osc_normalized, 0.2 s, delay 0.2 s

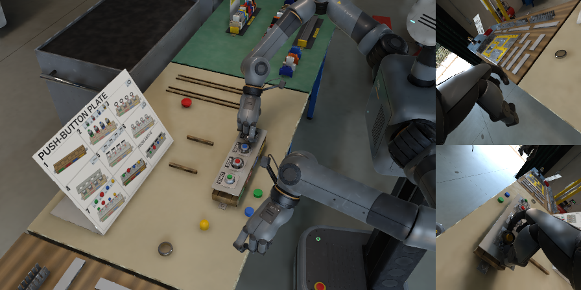R 490 -36 64, 0 1 -100, 15 99 1, 19, tips 16 22 108, 26 70 109, 6 45 63, -14 42 56. L 440 427 151, 0 1 -100, -58 -82 -1, 29, tips 17 -15 108, 27 -77 109, 6 -44 75, -13 -40 67. Base. Camera 455 949 991, 10 -70 -71, -99 -14 0

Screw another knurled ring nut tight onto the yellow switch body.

[-0.001, -0.005, 0.000, -0.008, 0.000, -0.031, 0.91, 0.000, 0.000, 0.000, 0.000, 0.000, 0.000, 0.000, 0.000, 0.000, 0.000, 0.000, 0.000, 0.000, 0.000, 0.000, 0.000, 0.000, 0.000, 0.41, 0.000, 0.000, 0.000, 0.000, 0.000, 0.000, 0.000, 0.000, 0.000, 0.000, 0.000, 0.000, 0.000, 0.000, 0.000]
